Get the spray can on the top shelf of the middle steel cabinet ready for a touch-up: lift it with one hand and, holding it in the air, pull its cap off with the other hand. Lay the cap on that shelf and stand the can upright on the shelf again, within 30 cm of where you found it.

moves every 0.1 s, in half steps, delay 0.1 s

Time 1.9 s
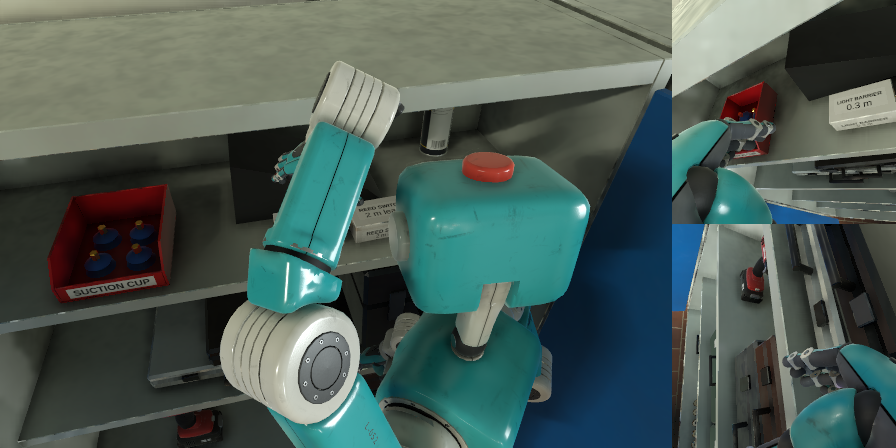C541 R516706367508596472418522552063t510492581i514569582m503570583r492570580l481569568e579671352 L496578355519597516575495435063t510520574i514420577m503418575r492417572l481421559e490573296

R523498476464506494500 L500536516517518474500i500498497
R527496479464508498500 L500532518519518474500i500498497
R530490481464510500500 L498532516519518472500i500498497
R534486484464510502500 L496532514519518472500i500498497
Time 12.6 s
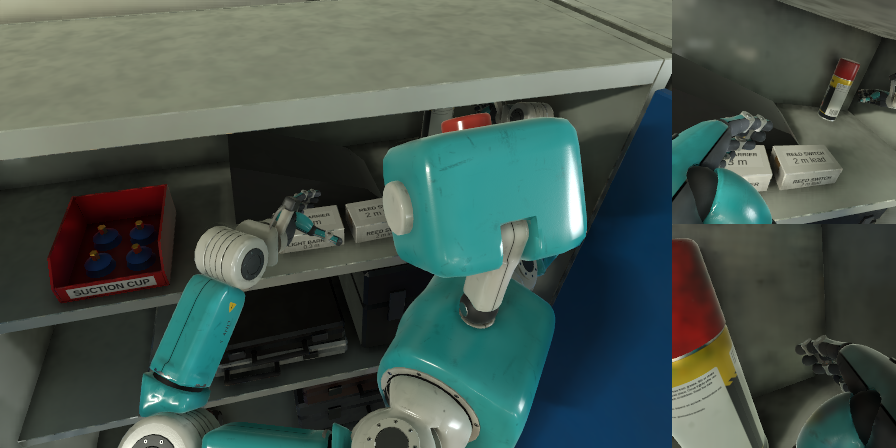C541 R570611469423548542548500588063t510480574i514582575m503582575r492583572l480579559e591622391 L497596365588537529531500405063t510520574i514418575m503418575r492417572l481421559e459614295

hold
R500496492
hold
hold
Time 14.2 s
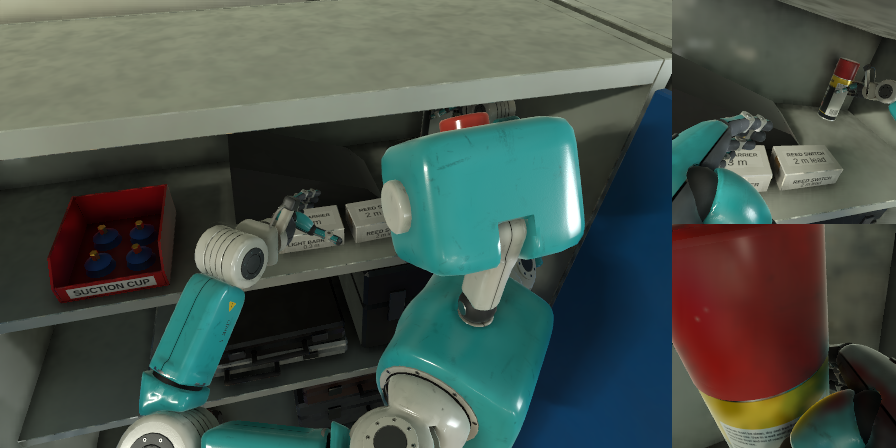C541 R556611478423548543549500587063t510486578i514574579m503575580r492576577l481574564e585615397 L497596365588537529531500405063t510520574i514418575m503418575r492417572l481421559e459614295

Ri500502499
Rt500504502i500503499m500494502r500495502l500496503
Rt500506502m500494501r500494501l501496503
Rm500494500r500494500
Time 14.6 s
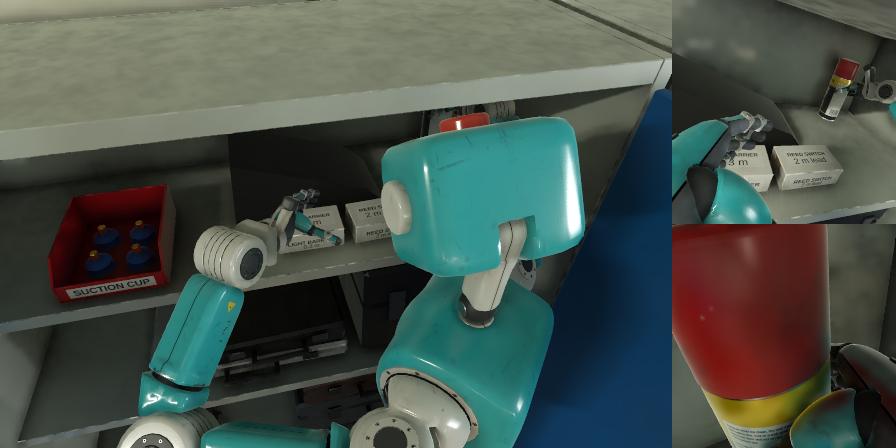C541 R555611478424548543549500587063t510490580i514577578m503570582r492571580l481569567e585615398 L497596365588537529531500405063t510520574i514418575m503418575r492417572l481421559e459614295

Rt500501500i500499500m500501500r500498500
Rt500514502i500492503m500496500r500498501
Rt501531501i500484505m500491501
Rt502543495i499479504m500487500r500495501
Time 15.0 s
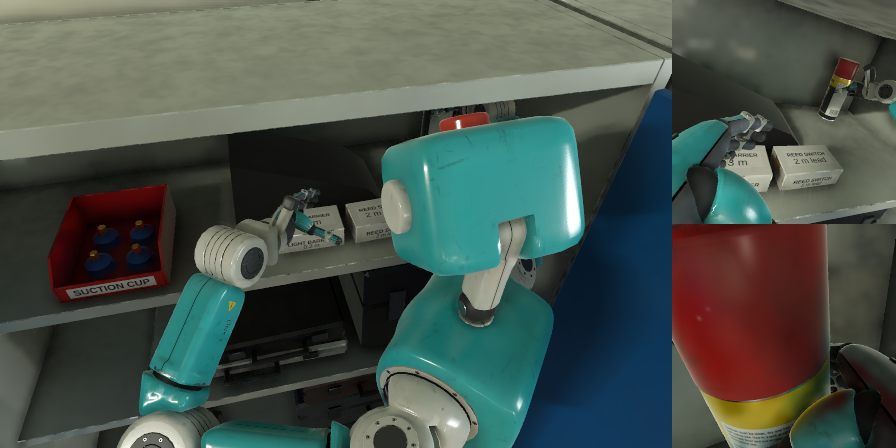C541 R556611478424548543549500587063t510496582i514573579m503569582r492569580l482567569e585615397 L497596365588537529531500405063t510520574i514418575m503418575r492417572l481421559e459614295

Rt502539495m500486501r500491501
Rt503542493i500480503m500481499l500497501
Rr500490501
Rt502542493
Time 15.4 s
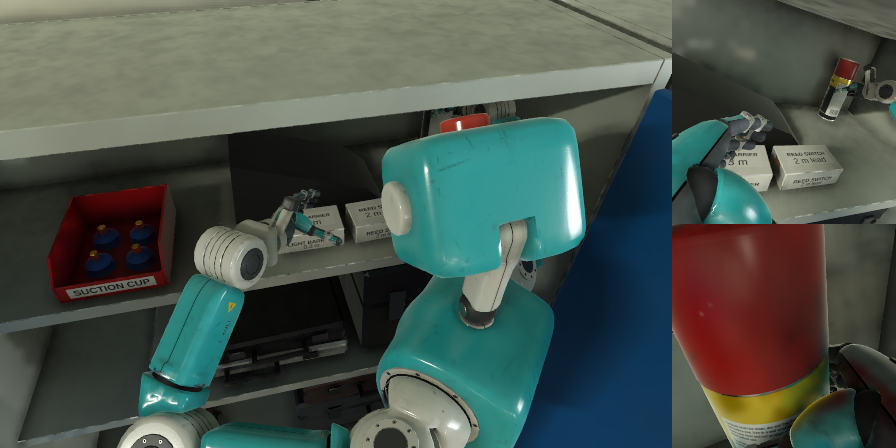C541 R556611477424548543549500587060t510499583i513570580m502569583r492568580l482565569e585615398 L497596365588537529531500405063t510520574i514418575m503418575r492417572l481421559e459614295

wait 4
Rt500542493i500481503r501491501
hold
hold
R499492489500498500500
R496482480500492500500
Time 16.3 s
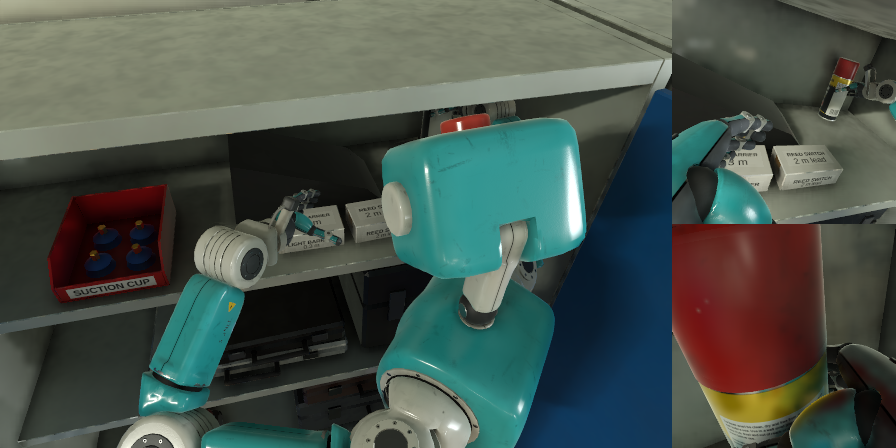C541 R556611477424548543549500587060t511499583i514570581m502568583r492568580l482564570e585615398 L497596365588537529531500405063t510520574i514418575m503418575r492417572l481421559e459614295

R491470466500484500500
R487462452500478500500
R484462441500472500500
R484464435502466501500
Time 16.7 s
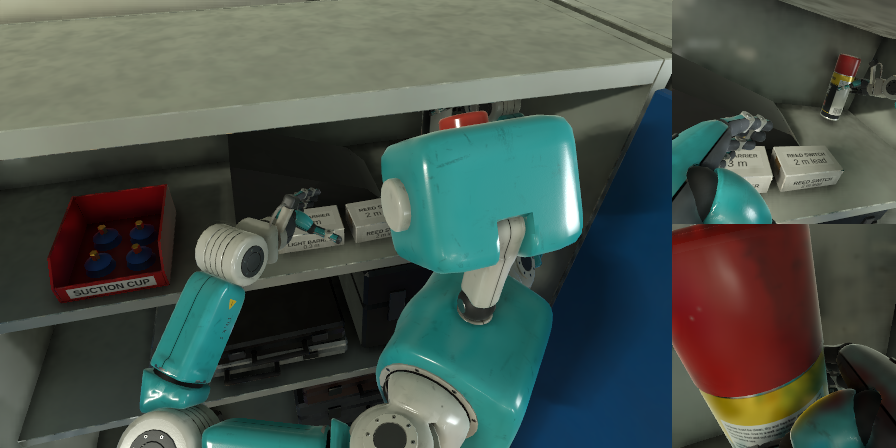C541 R554607473420549535540500592060t509499582i513570581m502569582r491568580l482564569e586616397 L497596366588537529531500405063t510520574i514418575m503418575r492417572l481421559e459614295

R485470437502460499500
R486476442500460500500
R487482444500460500500
R489484447500460500500e502494499
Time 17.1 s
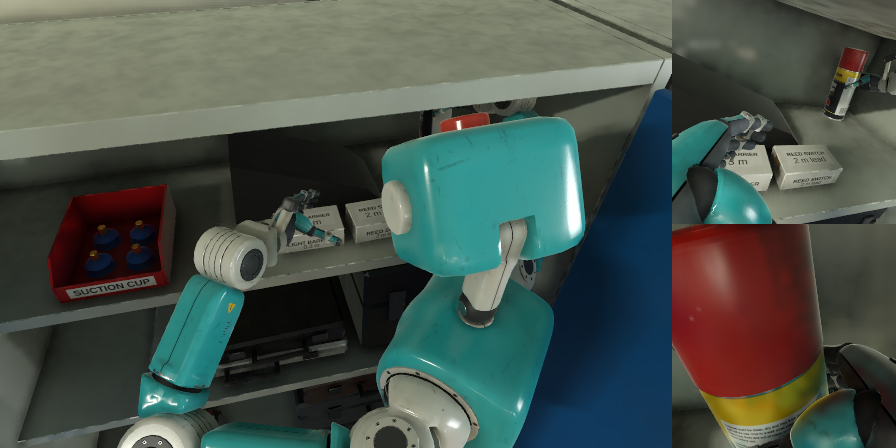C541 R550601460414549513515499599060t509499582i513570581m502569582r491568580l482564569e587618396 L497596365588537529531500405063t510520574i514418575m503418575r492417572l481421559e459614295

R492486448500460500500i500482503m502481499r501489502l499499501
R494488448499460502500
R494490448499460502500
R494490448499460502500r501490501l501500500
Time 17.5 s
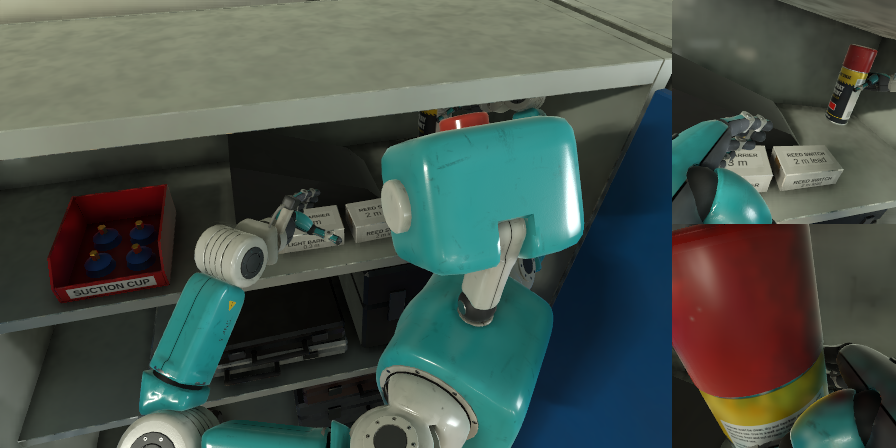C541 R548599450413548488487500599060t509499582i513570581m502569583r491568580l481564570e588618395 L497596366588537529531500405063t510520574i514418575m503418575r492417572l481421559e459614295

R492492448501460502500l501499500
R492492448501460502500
R491492447499460502500
R489492445499460502500
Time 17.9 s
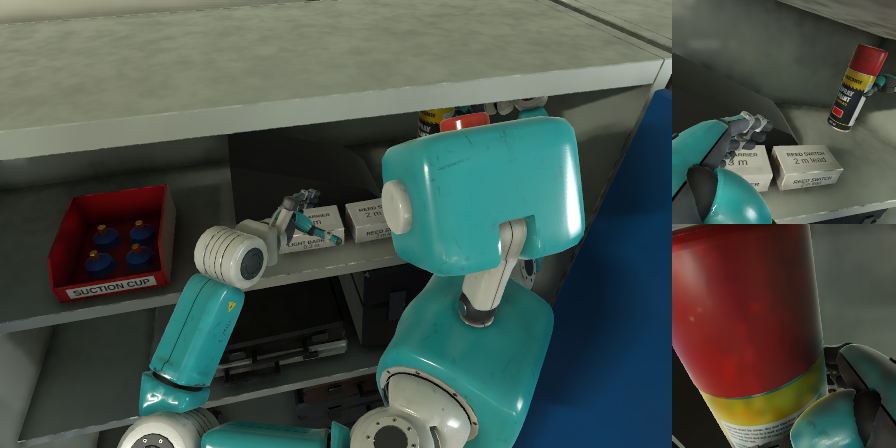C541 R546598439419547465459499591060t509499582i513570581m503569583r492568580l482564570e587618396 L497596365588537529531500405063t510520574i514418575m503418575r492417572l481421559e459614295

R486492442499460502500
R483492439499460502500
R477492435499460502500t504541493i500483503
R474490432499462502500
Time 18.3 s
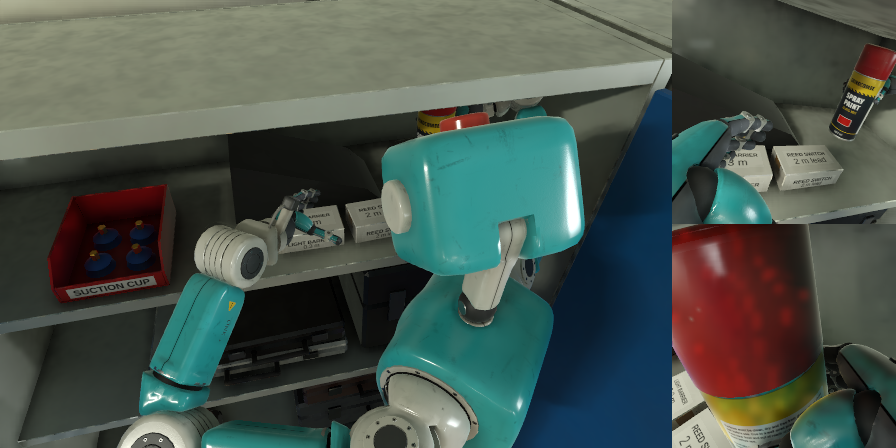C541 R544597428432546443435499576060t509499582i513570581m503569583r492568580l482564570e586618396 L497596365588537529531500405063t510520574i514418575m503418575r492417572l481421559e459614295

R468490426499462502500
R461490420499460502500e502496499
R455492414499460502500m500481499l499500501
R448496408500462500500
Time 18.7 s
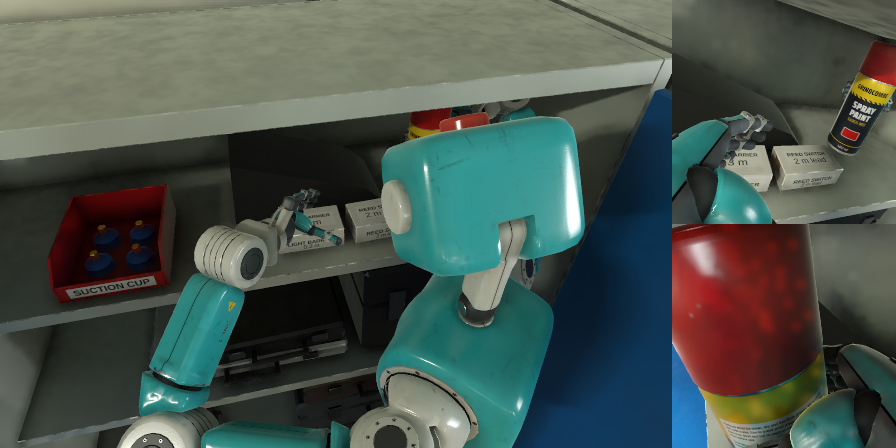C541 R537595413451546426416497554060t510499583i513570581m503568583r492568580l482564570e586619396 L497596365588537529531500405063t510520574i514418575m503418575r492417572l481421559e459614295

R443500404502464501500
R442506401500466500500
R442516401500470500500
R443528402501472498500
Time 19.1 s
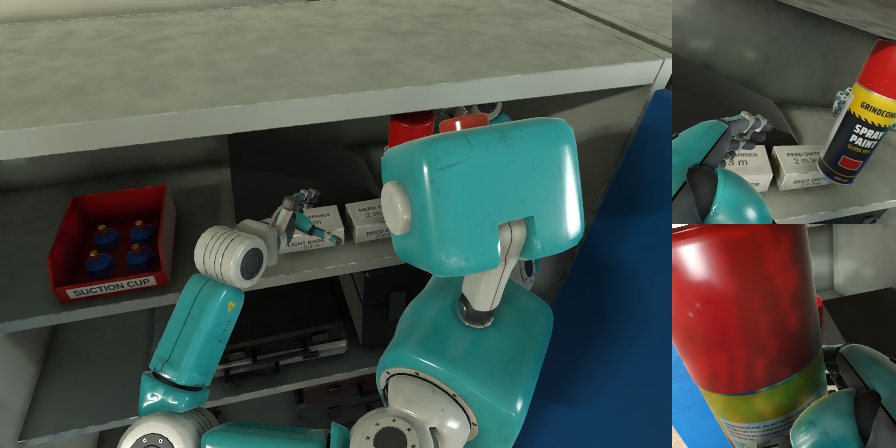C541 R526596394472546416405497530060t510499583i513570581m502568583r491568580l481564570e585618397 L497596365588537529531500405063t510520574i514418575m503418575r492417572l481421559e459614295

R447544409501474498500
R455562420503478497500
R465568435503482497500t501541493i501484503m502481499r501490502l501500500
R476564455501486498500
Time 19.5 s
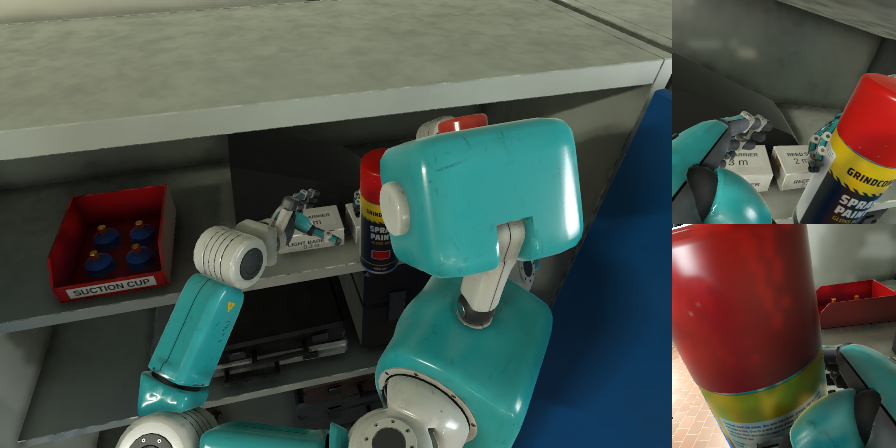C541 R516605376489548413401499512060t510499583i513570581m502568583r491568580l481564570e584616399 L497596365588537529531500405063t510520574i514418575m503418575r492417572l481421559e459614295

R485544473501492498500
R496520486l501498501
R500504494
hold
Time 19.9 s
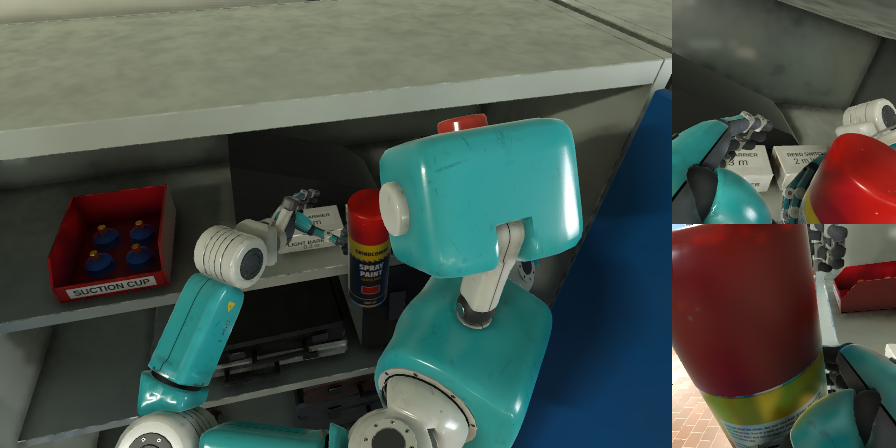C541 R512615370496548412400500504060t509499582i514570581m503569583r492569580l481564570e583615399 L497596365588537529531500405063t510520574i514418575m503418575r492417572l481421559e459614295

hold
L525500501502500499500t500498502i500506504m500505504r500505503l500504504
L548502506505500497500t500496503
L562502510507500498500i500506504m500505504r500505503l500504504
